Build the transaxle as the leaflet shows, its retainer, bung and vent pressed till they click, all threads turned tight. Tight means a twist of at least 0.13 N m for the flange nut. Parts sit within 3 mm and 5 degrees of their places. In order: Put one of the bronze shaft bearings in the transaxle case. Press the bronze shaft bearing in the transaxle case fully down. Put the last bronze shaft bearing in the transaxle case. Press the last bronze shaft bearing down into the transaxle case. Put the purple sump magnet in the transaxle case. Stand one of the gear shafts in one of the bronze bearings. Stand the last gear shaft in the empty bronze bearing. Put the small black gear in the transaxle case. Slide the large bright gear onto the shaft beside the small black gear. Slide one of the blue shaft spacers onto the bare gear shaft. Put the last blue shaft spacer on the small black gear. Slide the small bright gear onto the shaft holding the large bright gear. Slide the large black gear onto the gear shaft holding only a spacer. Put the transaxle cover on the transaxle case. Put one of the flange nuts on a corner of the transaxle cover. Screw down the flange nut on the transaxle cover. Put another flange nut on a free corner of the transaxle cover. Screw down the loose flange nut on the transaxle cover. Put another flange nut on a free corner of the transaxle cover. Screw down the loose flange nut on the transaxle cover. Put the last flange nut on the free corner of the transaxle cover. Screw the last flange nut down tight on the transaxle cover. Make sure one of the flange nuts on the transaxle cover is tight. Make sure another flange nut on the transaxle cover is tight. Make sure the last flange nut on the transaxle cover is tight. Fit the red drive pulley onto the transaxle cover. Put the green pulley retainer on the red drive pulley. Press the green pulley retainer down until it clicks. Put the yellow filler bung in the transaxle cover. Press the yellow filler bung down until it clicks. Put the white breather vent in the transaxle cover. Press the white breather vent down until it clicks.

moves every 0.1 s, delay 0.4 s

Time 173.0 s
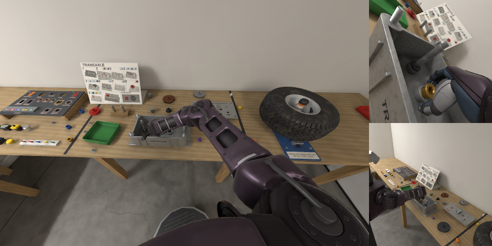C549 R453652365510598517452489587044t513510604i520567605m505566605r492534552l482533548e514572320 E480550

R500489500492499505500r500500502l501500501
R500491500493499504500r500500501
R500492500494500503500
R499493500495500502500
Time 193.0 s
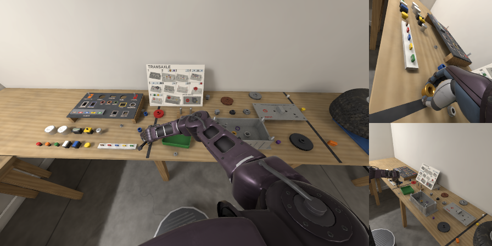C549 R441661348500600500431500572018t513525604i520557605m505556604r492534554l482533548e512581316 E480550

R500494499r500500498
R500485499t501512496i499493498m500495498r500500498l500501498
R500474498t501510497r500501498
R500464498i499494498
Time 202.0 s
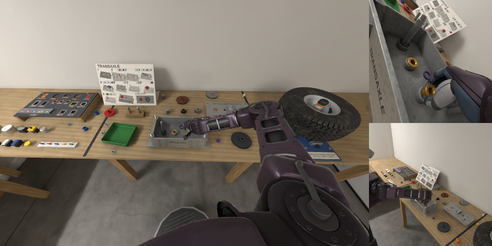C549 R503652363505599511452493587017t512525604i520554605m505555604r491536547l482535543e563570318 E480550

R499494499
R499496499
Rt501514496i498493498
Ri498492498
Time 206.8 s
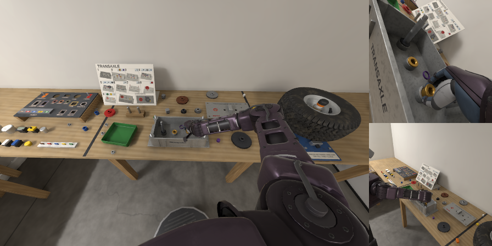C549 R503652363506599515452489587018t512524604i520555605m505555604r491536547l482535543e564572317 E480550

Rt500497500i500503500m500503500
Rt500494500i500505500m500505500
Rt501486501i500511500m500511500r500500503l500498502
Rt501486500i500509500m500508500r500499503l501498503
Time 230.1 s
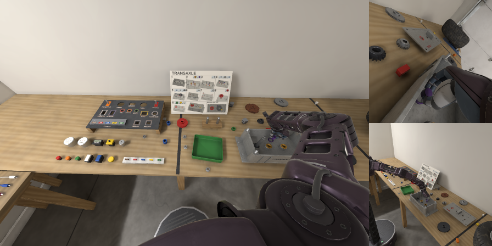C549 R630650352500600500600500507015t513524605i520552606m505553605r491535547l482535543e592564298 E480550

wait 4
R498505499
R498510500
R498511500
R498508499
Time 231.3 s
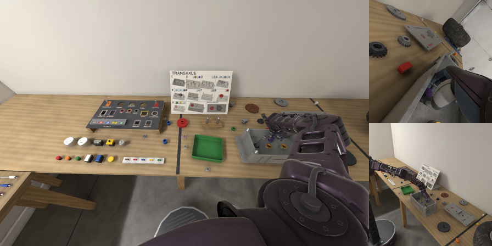C549 R630654352500600500600500507015t513524605i520552606m505553605r491535547l482535543e590566299 E480550

hold
Rt500504499i500498499m500498499
Rt500501500i500499500m500499500
Rt500498500i500502500m500502500
Rt500496500i500504500m500504500
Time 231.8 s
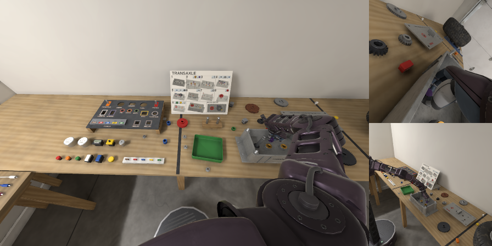C549 R630655352500600500600500507016t513524605i520552606m505553605r491535547l482535543e589568300 E480550

Rt500495500i500505500m500505500
Rt500497500
Ri500504500r500500501l500500501
Rr500499503l500499503
R499493499i500501500r500498506l500498505
R499481499t500501500l500499503
R499468499r500500503
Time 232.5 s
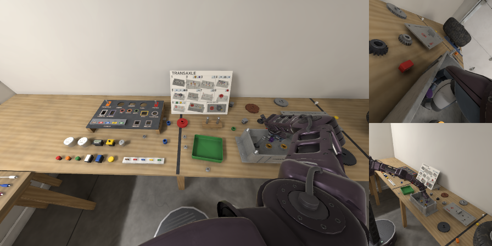C549 R629655352500600500600500507025t512519605i520557606m505558605r491535547l482535543e589568300 E480550

R499457499r500501503l501500501
R499454498r500500502
R499460498r500500502l500500501
R499467499l500500501
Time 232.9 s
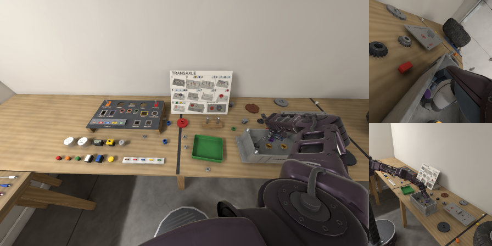C549 R630652352500600500600500507027t512519605i520559606m505559605r491534552l481533547e591565299 E480550

R498476500r500500501l500500501
R499485500l500500501
R499493499l500500501
hold
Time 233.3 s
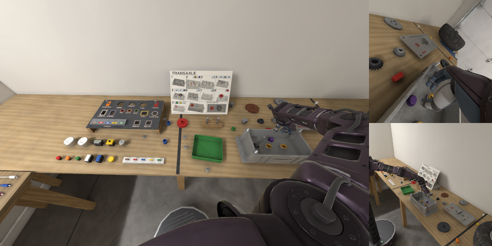C549 R629634352500600500600500507026t512520605i520559606m505559605r491534555l482533548e598556291 E480550

hold
Rl501500501
hold
R499500500
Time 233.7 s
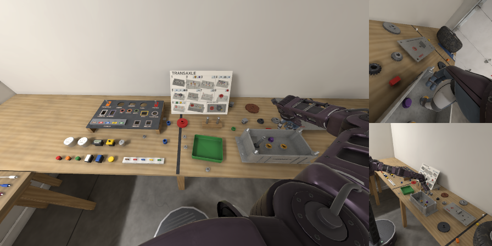C549 R629627352500600500600500507026t512520605i520559606m505559605r492534555l482533549e600554288 E480550

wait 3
R487500504500496500500t500499500i500501500m500501500
R475500510500492500500
R462500515500487500500
R453501519500484500500e494498511
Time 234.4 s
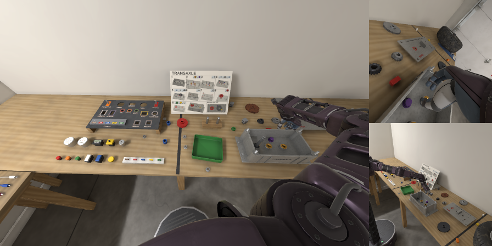C549 R629628352500600500600500507026t512520605i520559606m505559605r492534556l482533550e600554288 E480550

R448501521500482500500e491499515
R447501522500481500500e489499517
R447501521500481500500
R447501521500481500500
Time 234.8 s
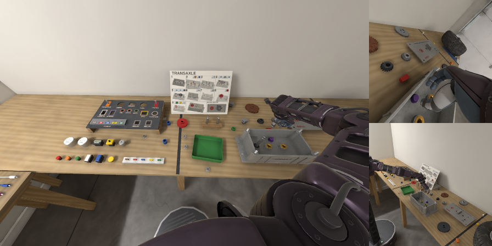C549 R620628356500600500598500518028t512519605i520560606m505560605r492534556l482533550e599554290 E480550

R446501521500481501500
R446501522500481501500
R448501521500482500500
R448501521500482500500
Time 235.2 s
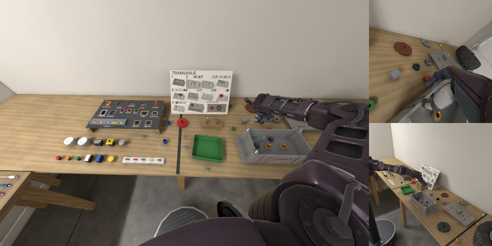C549 R599628365501600500590500544028t512519605i520560606m505560605r492534556l482533550e595553296 E480550

R451501520500482500500
R456501518500484500500e478501518
R463502514501487501500e480500516
R472503510501490501500e485502511
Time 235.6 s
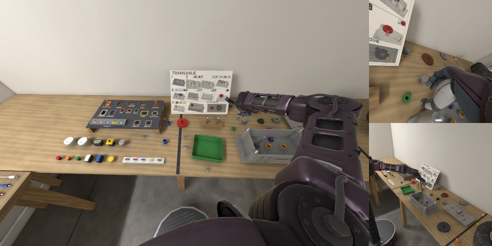C549 R576629375500600500575500567028t512519605i520560606m505560605r492534556l482533550e587555305 E480550

R483506505500494500500
R492508502500497500500
R497506500
R499504499
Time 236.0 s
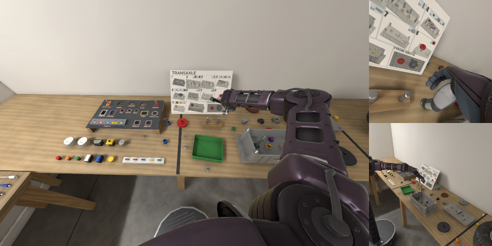C549 R558630382500600500557500582028t512519605i520560606m505560605r492534556l482533550e578555312 E480550

hold
hold
hold
hold
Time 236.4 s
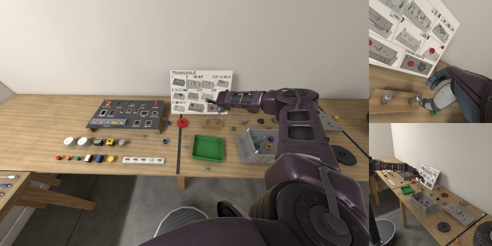C549 R553633384500600500552500586028t512519605i520560606m505560605r492534556l482533550e575557314 E480550

hold
R500498498
hold
R500499499
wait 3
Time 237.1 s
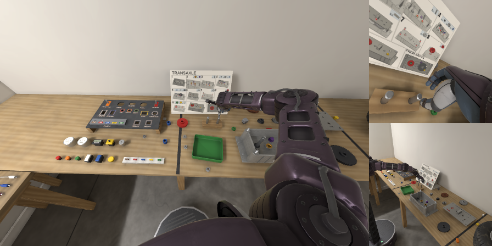C549 R553633384500600500552500586028t512519605i520560606m505560605r492534556l482533550e575557314 E480550

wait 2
R500507499
R500516498
R499520498
R499518499
R499515499
R500510499
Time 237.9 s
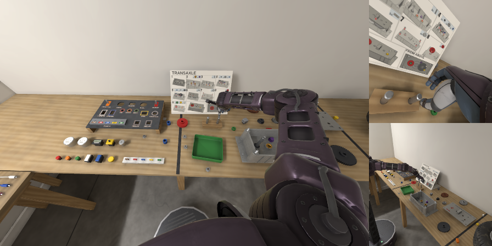C549 R553634384500600500552500585028t512519605i520560606m505560605r492534556l482533550e575558315 E480550

R499506499
R499503499
hold
hold
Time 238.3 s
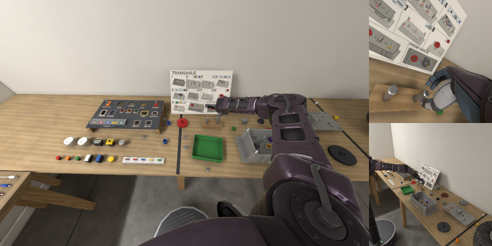C549 R553642384500600500552500585028t512519605i520560606m505560605r492534556l482533550e572562315 E480550

hold
Rt500506500i499493500m500495500
hold
Rt500506500i500493500m500495500
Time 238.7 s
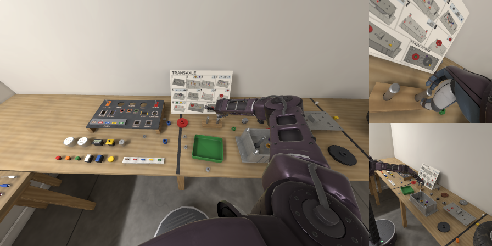C549 R553645384500600500552500586028t512519605i520560606m505560605r492534556l482533550e571563315 E480550

Rt500505500i500493500m500494500
Rt500505500i500493500m500495500
Rt500505500i500493500m500494500
Rt500500499i500497499
Rt501506498i499496498m500498498r500500499
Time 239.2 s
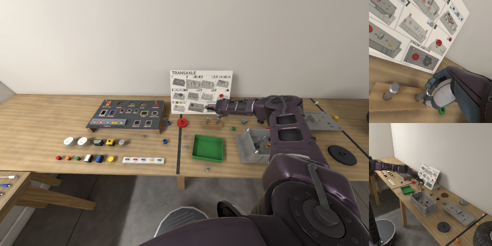C549 R553645384500600500552500586016t512525605i520553606m505554606r492534556l482533550e571563315 E480550

Rt501511497i499496498m500497498r500500497l500500498
Rm500498498
Rm500497499
Rt501508497m500496498r500500498l500500498
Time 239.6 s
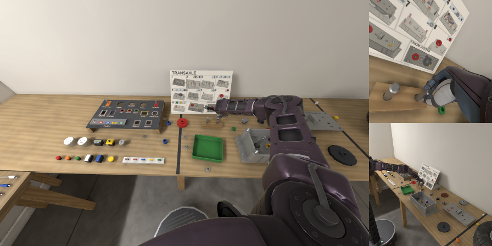C549 R553644384500600500552500586010t512526605i520547606m505550606r492534556l482533550e571563315 E480550

Ri499495498r500500498
hold
Rt501508498r500500498l501501498
R499493498
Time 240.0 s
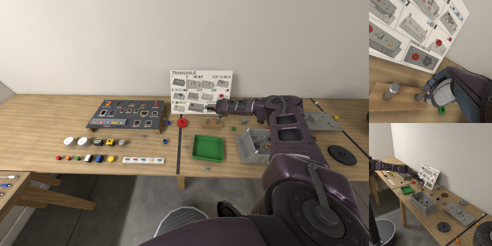C549 R553645384500600500552500586008t512528605i521548606m505551606r492534553l482533548e571563315 E480550

R499482498
R501468498i499497499r500501499l500500498e511482497
R505456496500501500500e517477493
R513455489500502500500e525477485
R526461480500503500500
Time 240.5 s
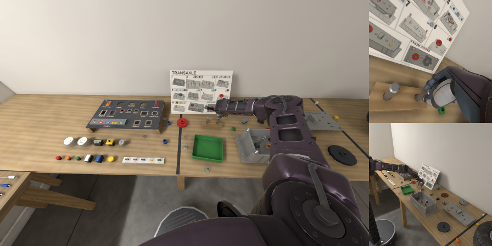C549 R553644384500600500552500585008t512528604i521547605m505551605r492534550l482534545e572563315 E480550

R536471473500504500500r500501499
R540478470500505500500
R541481470500505500500
R541482470500505500500
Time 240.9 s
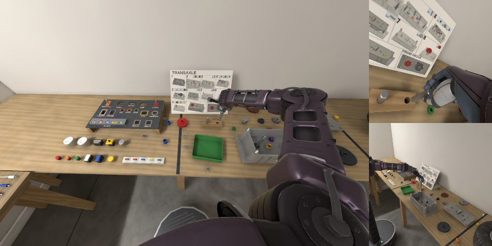C549 R556628382500600500553500585008t512528604i521547605m505551605r492535549l482534544e579554312 E480550

R542482469500505500500
R542483469500505499500
R542492469499505499500
R541506471499505500500
